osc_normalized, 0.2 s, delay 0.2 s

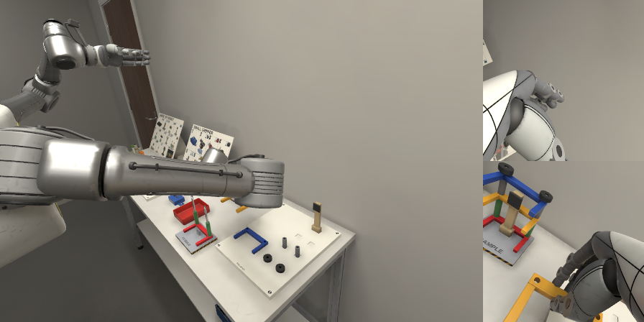R 664 -174 141, 2 5 -100, 96 -27 1, 11, tips 16 35 135, 25 63 136, 3 62 135, -11 46 60. L 582 133 694, 66 -75 -11, -74 -67 12, 104, tips 9 10 133, 25 -112 135, 7 -113 135, -11 -113 131. Base. Camera 8 -705 684, 72 55 -42, 57 -81 -9

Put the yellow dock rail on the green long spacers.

[-0.182, 0.171, 0.097, 0.000, 0.000, 0.000, 0.99, 0.000, 0.000, 0.000, 0.000, 0.000, 0.000, 0.000, 0.000, 0.000, 0.000, 0.000, 0.000, 0.000, 0.000, 0.000, 0.000, 0.000, 0.000, -1.00, 0.000, 0.000, 0.000, 0.000, 0.000, 0.000, 0.000, 0.000, 0.000, 0.000, 0.000, 0.000, 0.000, 0.000, 0.000]
